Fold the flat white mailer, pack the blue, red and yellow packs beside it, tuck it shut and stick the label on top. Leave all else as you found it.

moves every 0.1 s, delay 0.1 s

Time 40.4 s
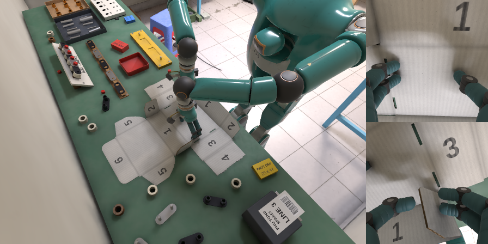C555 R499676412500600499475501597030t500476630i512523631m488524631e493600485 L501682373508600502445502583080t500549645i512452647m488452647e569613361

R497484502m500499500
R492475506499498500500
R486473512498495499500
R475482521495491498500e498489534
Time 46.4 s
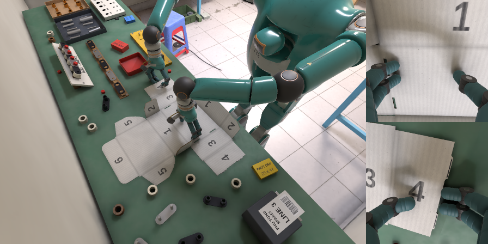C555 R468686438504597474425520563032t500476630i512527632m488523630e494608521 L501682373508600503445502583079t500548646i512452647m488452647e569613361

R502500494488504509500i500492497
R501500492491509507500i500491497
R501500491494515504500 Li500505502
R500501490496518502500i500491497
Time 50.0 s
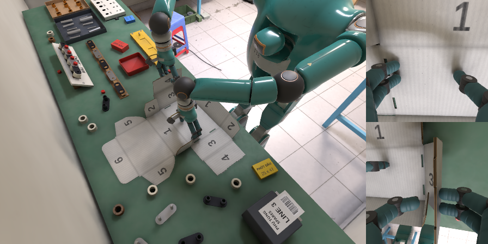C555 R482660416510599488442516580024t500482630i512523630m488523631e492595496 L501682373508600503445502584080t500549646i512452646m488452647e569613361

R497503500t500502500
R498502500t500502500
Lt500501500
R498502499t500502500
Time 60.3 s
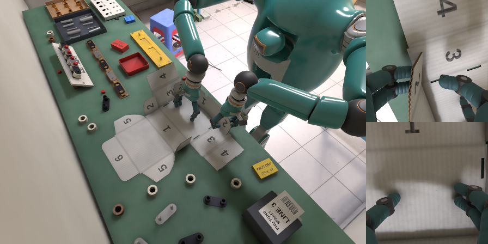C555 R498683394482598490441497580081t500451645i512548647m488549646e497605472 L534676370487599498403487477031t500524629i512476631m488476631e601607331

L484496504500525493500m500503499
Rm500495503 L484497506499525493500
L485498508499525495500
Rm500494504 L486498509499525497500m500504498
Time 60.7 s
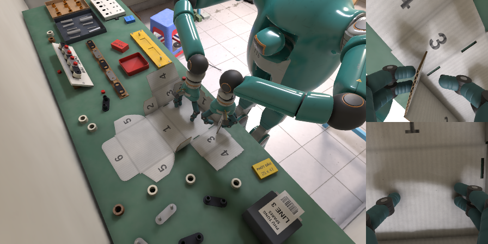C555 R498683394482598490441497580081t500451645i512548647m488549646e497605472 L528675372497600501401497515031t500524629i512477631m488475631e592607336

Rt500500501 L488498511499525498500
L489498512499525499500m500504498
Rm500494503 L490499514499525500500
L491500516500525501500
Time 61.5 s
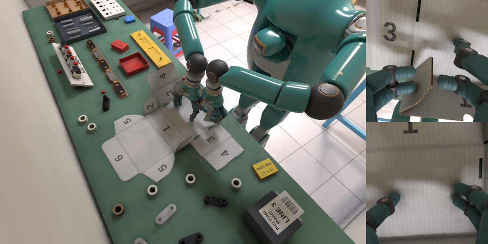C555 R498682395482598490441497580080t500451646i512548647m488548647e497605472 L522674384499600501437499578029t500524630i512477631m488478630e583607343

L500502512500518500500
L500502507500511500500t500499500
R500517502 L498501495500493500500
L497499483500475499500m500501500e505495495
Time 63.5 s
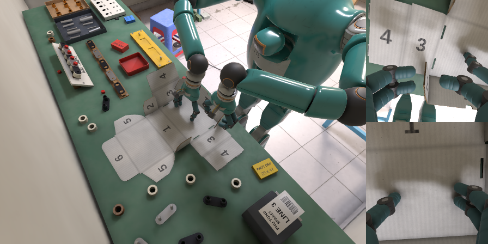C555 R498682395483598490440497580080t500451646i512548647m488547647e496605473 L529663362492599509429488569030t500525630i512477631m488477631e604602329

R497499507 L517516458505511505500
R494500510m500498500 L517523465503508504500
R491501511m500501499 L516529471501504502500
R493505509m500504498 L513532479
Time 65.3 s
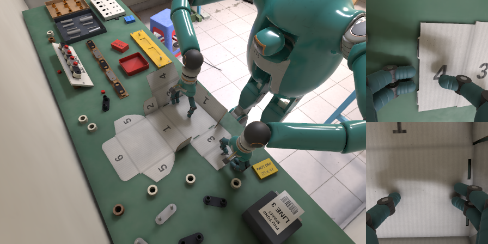C555 R495682399483598488439500579078t500451646i512548647m488545646e495605478 L539685341487598517441479578030t500524630i512477631m488477631e619613324

Rm500512501
Rm500513501
hold
R498511503m500514501
R498514504m500514500
R498516504
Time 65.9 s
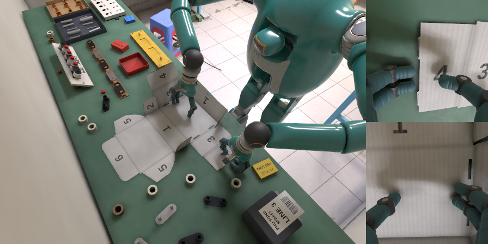C555 R495682399483598488439500579079t500451646i512548647m488547647e495605478 L539685341487598517441479578030t500524630i512477631m488477631e619613324

R498518504m500514500
hold
hold
hold
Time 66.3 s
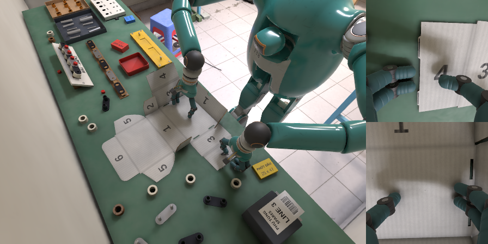C555 R495683398483598489439498579080t500451646i512548647m488548646e495605477 L539685341487598517441479578030t500524630i512477631m488477631e619613325

hold
R497517506
R497518506m500513502 L498500500
L498501500
Rt500500499 L498502500
Rm500513502 L497503500
hold
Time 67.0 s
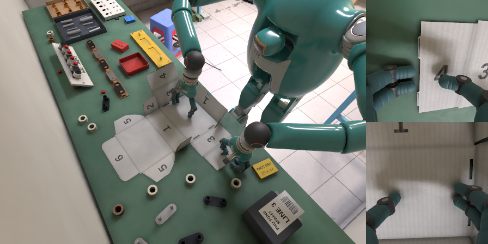C555 R495683398482598489439498579079t500451645i512548647m488548646e495605477 L539685341487598517441479578030t500524630i512477631m488477631e619613325

L498502500
hold
Rt500500501 Lm500499500
Li500499500
hold
Rm500514501 L498501501501501500500m500499501
L499501501500506500500
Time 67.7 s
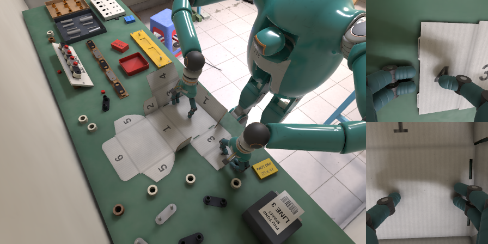C555 R495683398482598489439497579079t500451646i512548647m488548646e495605477 L539686341487598517441478578030t500524630i512477630m488477630e619613325

L500501502500511500500i500499501m500499501
Rm500514501 L500501502500514500500
Rt500499499 L499501502500513500500m500498501
L497501503500508500500
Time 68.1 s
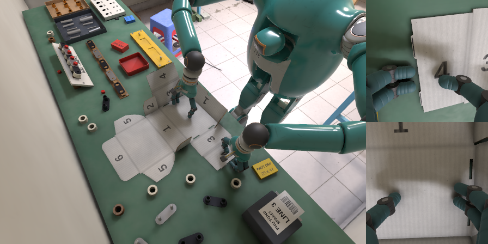C555 R495683398482598489439497579079t500451646i512548647m488548646e495605477 L540686342490598519457479587030t500524630i512477630m488478630e618614325

Rm500515501 L495501504i500500501m500498501
L495502505
L495502505
L494502506
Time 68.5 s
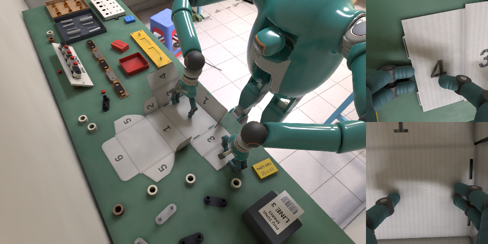C555 R495683398482598489439497579080t500450645i512548647m488548646e495605477 L539686343490598519458479588032t500524630i512475631m488476631e617614325

L494502506i500503500m500500501
R496519506 L499502499
Rt500501501 Li500505500
Rm500512502 Li500505499
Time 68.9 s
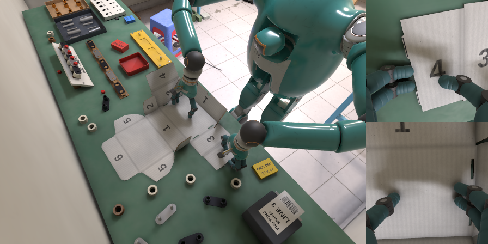C555 R495683398482598489439497579081t500450645i512548647m488550646e495605477 L539686343490598519459479588030t500524629i512476631m488477631e617614325

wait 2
Rm500512501 Lm500499500
Rm500512501 L497502502500500500500
L495503504499500501500
L494503505498500504500
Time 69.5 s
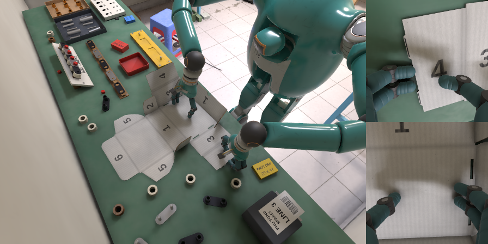C555 R495682398482598490439497579080t500451646i512548647m488549647e495605477 L539686343490598518458479589030t500524630i512476631m488477630e617614325

Rm500511501 L495502505497500507500
Ri500499500m500508501 L496501503496501509500i500505499
Rt500503500i500497500m500499500 L496500503495501512500
Rt500507500i500494500m500495500 L496498503494499515500i500506498
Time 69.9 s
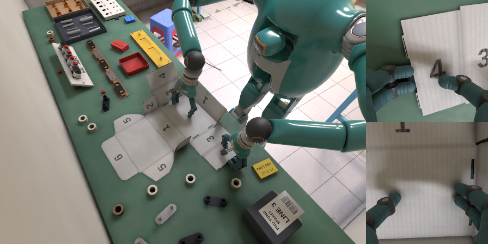C555 R495683398482598489439497579080t500451646i512547647m488550646e495605477 L539686343478597511461480590031t500524630i512475632m488477630e622613324

R497519505t500508500m500494501 L495497503493498516500
Rt500507500i500498500 L494497503494494513500i500507498
Rt500504500i500501500m500495502 L493498503497488509500i500508497
Rt500502500i500502500m500496502 L492499502499483505500m500500501
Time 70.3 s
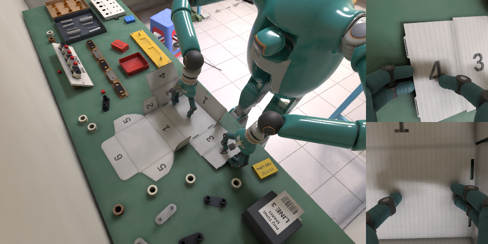C555 R495683399483598488439499579076t500453646i512543647m488549645e495605478 L537684343460592499455481587031t500524629i512475631m488476631e629614323

Rt500501500i500503500m500497502 L491499502499480502500
Rt500501500m500498502 L492495501502484502500i500507498m500501500
R499519503t500501500i500502500 L494488500506492506500i500507498
Rt500500501 L496484501509498508500i500507498m500502499
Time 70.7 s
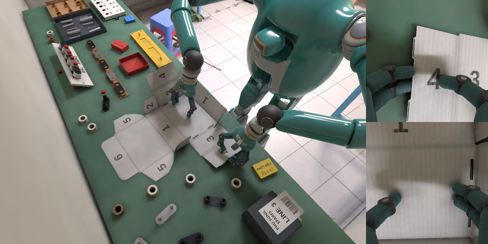C555 R495683399483598488439499579077t500452645i512546647m488548644e495605478 L536682343456590493438476574030t500524629i512477630m488476632e630615323

L496484502511502507500
Ri500501500m500499503 L495483503512505504500
L493482505511506501500i500505499
Rt500499500 L491481507510505497500i500504500
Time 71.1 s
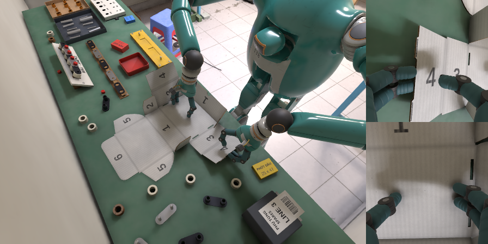C555 R495683399483598488439499579078t500453646i512546647m488548644e495605478 L535674345451587510443460572029t500524630i512479629m488477631e634611322

Ri500501500 L489481508509504494500
L486480511508504492500i500502500
L484478515508506492500
L483477518508507492500i500501501
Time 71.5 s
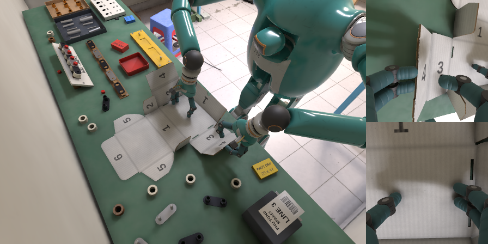C555 R495683399483598488439499579078t500452646i512547647m488548644e495605478 L531665350461589523443457570028t500524630i512480629m488477631e626609323

L482478520508506493500i500500501e470493505
L481480522507505495500
L480483523506505496500i500499501
L479485523505504498500
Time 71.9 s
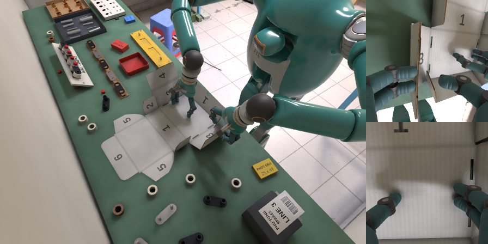C555 R495683399483598488439499579078t500452646i512547647m488548644e495605478 L525656359471589536446454570029t500524630i512479630m488477631e614607325

L480489522503502500500
L485496517498500498500i500499500
L492507508491500493500
L496510501489500492500i500499500
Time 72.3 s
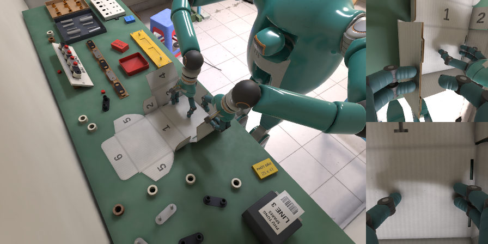C555 R495683399483598488439499579078t500452646i512547647m488548644e495605478 L519654366476591533445460573030t500524629i512477631m488477631e605605329

L498507499494500495500
hold
hold
hold
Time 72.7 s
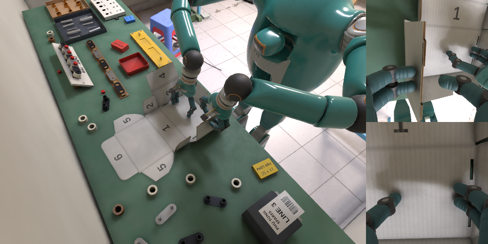C555 R495683399483598488439499579078t500452645i512547647m488548644e495605478 L519656366480594528443466575030t500524629i512477631m488477631e602604330

L499503498497500498500t500495500
L500505497494500496500
L501506497493500494500
L501506497494500494500t500497500
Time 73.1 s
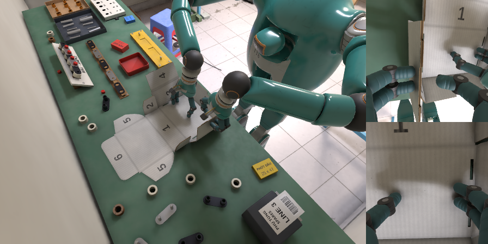C555 R495683399483598488439499579078t500452645i512547647m488548644e495605478 L520657365485597521442474577025t500520629i512477631m488477631e600603331

L500505496494500495500
L501506496493500495500t500498500
L500506496493500495500t500498500
L500505497493500495500t500498500
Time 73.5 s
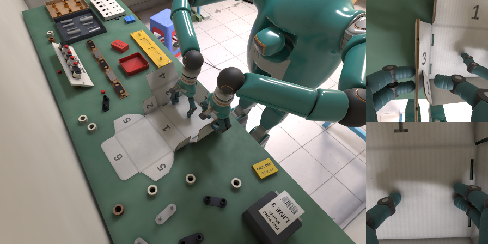C555 R495683399483598488439499579078t500452645i512547647m488548644e495605478 L522659363492599511440487579023t500517630i512477631m488477631e596601333

L500504498496500496500t500498500
Lt500498500
hold
L498501499t500498500
hold
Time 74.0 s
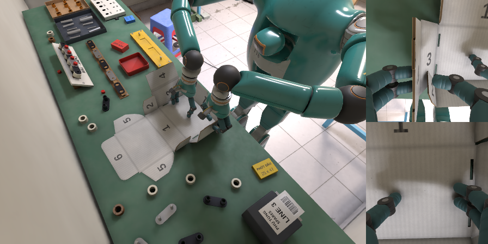C555 R495683399483598488439499579078t500452645i512547647m488548644e495605478 L522659363495600507440491579020t500514630i512477631m488477631e595600334

hold
Lt500499500
Lt500499500
hold
L499502499t500502499i500502499m500502499
Lt500497496i500506497m500507497
Lt500490493i500512495m500512495
Lt500485490i500515493m500515493
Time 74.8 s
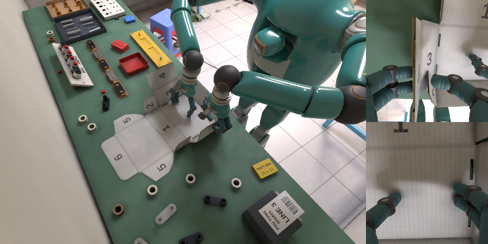C555 R495683399483598488439499579078t500452645i512547647m488548644e495605478 L522659362495600507440491579015t500512627i512480629m488480630e595600334

Lt500489493i500511495
Lt500492497i500509497m500509497
Lm500509497
Lt500492497i500510497m500510496
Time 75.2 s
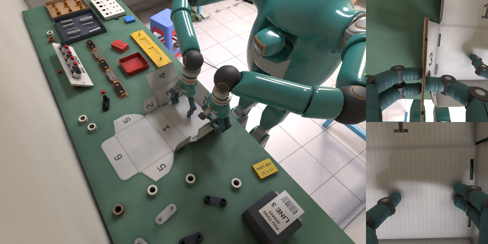C555 R495683399483598488439499579078t500452645i512547647m488548644e495605478 L522659362495600507440491579000t500504623i512487627m488487627e595600334

Lt500491495i500512495m500512495
Lt500490494
Lt500489494i500513494m500513494
hold
Lt500489493m500513493
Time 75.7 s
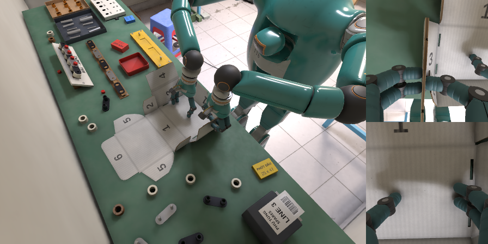C555 R495683399483598488439499579078t500452645i512547647m488548644e495605478 L522659362495600507440492579000t500503625i512488629m488488629e595600334

hold
hold
L487499513496500497500
L478495526493500495500
L476497529495500496500
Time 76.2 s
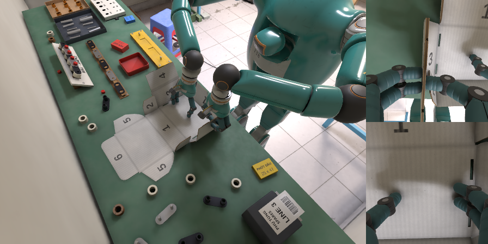C555 R495683399483598488439499579078t500453645i512547647m488549644e495605478 L520657366498600503440496580000t500504625i512488629m488487629e588598339

L479503525
L482507521
L483509519
L488508513
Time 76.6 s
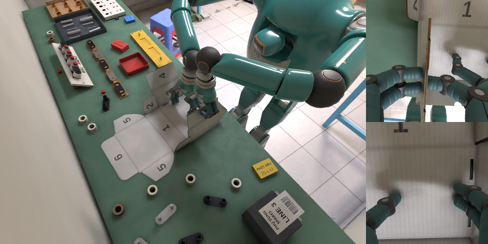C555 R495683399483598488439499579078t500452645i512547647m488548644e495605478 L512657376501600499440501580000t500504626i512487629m488487629e578599347

hold
L504501491
L513497478502500501500t500487490
L519498471507500505500
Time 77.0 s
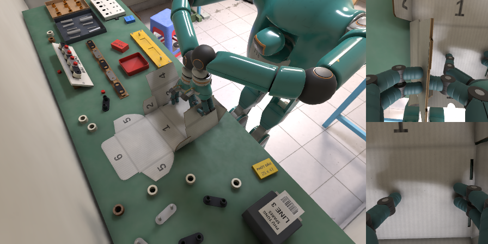C555 R495683399483598488439499579078t500452646i512547647m488548644e495605478 L512657375501600499440501580000t500504626i512488629m488488629e581598345

L520501468513500509500
L521507467519500513500
L520511469522500516500
L519515470523499516500
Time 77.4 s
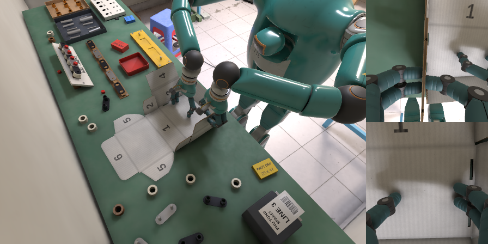C555 R495683399483598488439499579078t500452646i512547647m488548644e495605478 L522657363485597520442475577000t500504626i512488629m488488629e604605329

L517517473521499515500
L509512483513500510500e534514491
L502506493505500504500
Li500514492m500514492
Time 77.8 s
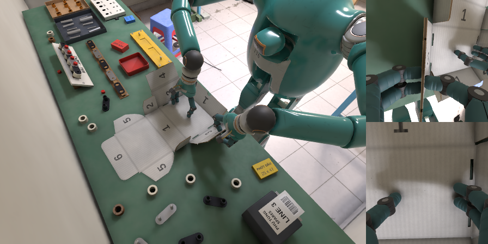C555 R495683399483598488439499579078t500452645i512547647m488548644e495605478 L528662356469585542449447568000t500504626i512488629m488488629e620611324

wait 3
Lt500493496i500507497m500507497
Lt500500499i500501500m500501500
Lt500502500i500499500m500499500
Lt500503500i500497500m500497500
Lt500504500i500496500m500496500
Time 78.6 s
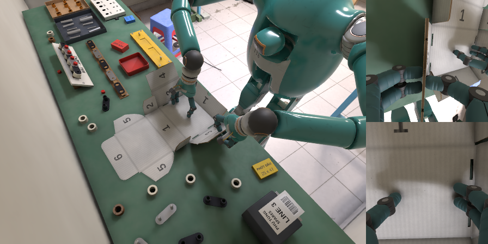C555 R495683399483598488439499579078t500452646i512547647m488548644e495605478 L528662355468585542449447568002t500506626i512487630m488487630e620611324

Lt500512501i500491500m500491500
Lt500516503i500490500m500490500
Lt500514504i500494501m500494501
Li500497501
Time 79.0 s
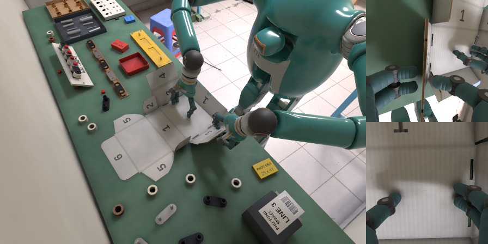C555 R495683399483598488439499579078t500452646i512547647m488548644e495605478 L527662355468585542449447568025t500520629i512478630m488478630e620611324

Lt500504501
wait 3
Lm500499500
L498502499
hold
hold
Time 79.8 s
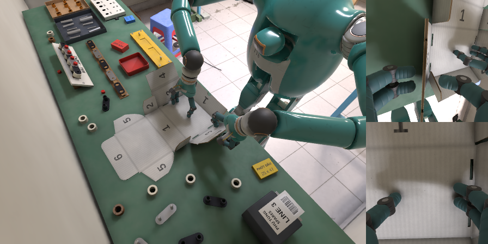C555 R495683399483598488439499579078t500452646i512547647m488548644e495605478 L527662355468585542449447568030t500524630i512477631m488477631e620611324

L498502499
L495502497
L490501493
L482499486
L472497478
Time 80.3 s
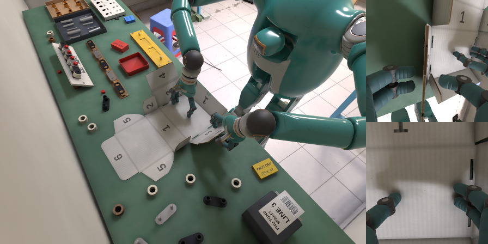C555 R495683399483598488439499579078t500452646i512547647m488548644e495605478 L525662353468585543449447568030t500524630i512477631m488477631e616612325

L464496474499500499500
L461496474497499498500
L462498481492499496500
L466499493486499494500
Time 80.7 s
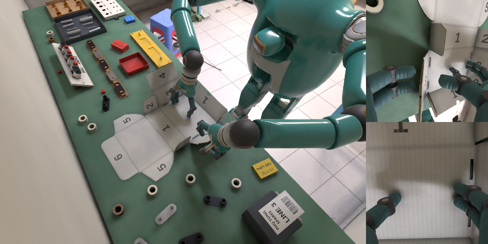C555 R495683399483598488439499579078t500452645i512547647m488548644e495605478 L510660343470586540447450569030t500524630i512477631m488477631e598610332

L470500505480499491500
L472501513475499488500
L476505516475499489500
L479509515479499491500
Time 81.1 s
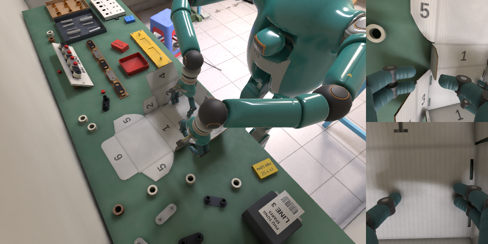C555 R495683399483598488439499579078t500452646i512547647m488548644e495605478 L498659345483598512442481579030t500524630i512477631m488477631e580602346

L485515510486499494500
L491520506493499497500
L494524504497500499500
L496524503
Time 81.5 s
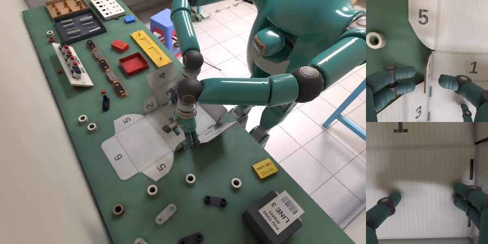C555 R495683399483598488439499579078t500452645i512547647m488548644e495605478 L494666349491599493440500580030t500524630i512477631m488477631e573604354

L496521503
L497515501
L498509500
hold
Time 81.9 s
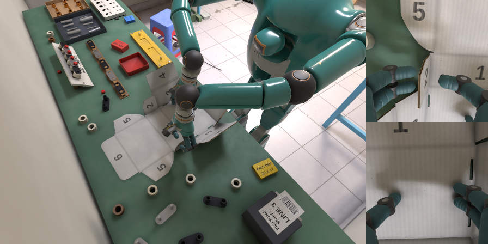C555 R495683399483598488439499579078t500452646i512547647m488548644e495605478 L493673350491599493440500580030t500524630i512477631m488477631e572608355

hold
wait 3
L498502499
L498503498
hold
